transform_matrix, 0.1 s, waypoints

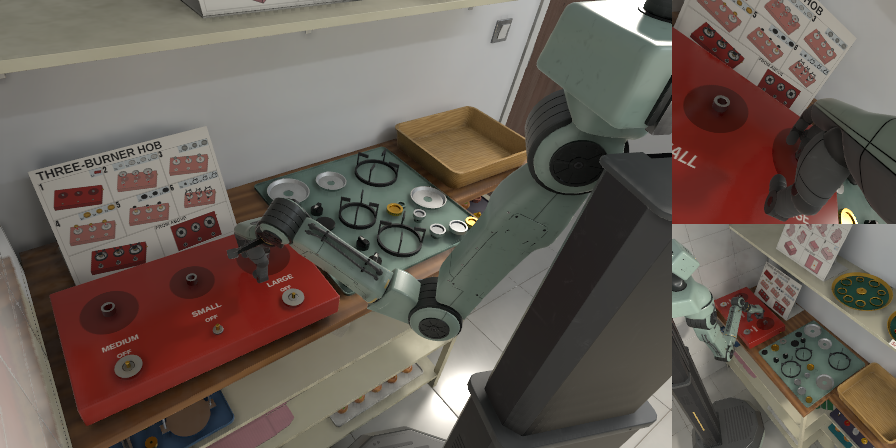R 387 418 104, 0 0 -100, 96 28 0, 32, tips 21 21 132, 22 92 133, 8 52 89, -13 48 80. Base. Camera -385 467 909, 72 -23 -65, -22 -97 9
matrix: -0.280 0.960 -0.001 0.387 0.960 0.280 0.000 0.418 0.000 -0.001 -1.000 0.104; gripper: 0.032; thumb: 0.021 0.021 0.132; index: 0.022 0.092 0.133; middle: 0.008 0.052 0.089; ring: -0.013 0.048 0.080
base: 0.000 0.000 0.000

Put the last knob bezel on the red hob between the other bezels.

matrix: -0.289 0.957 0.004 0.436 0.957 0.289 0.000 0.360 -0.002 0.004 -1.000 0.104; gripper: 0.033; thumb: 0.021 0.020 0.133; middle: 0.008 0.053 0.088
base: 0.000 0.000 0.001
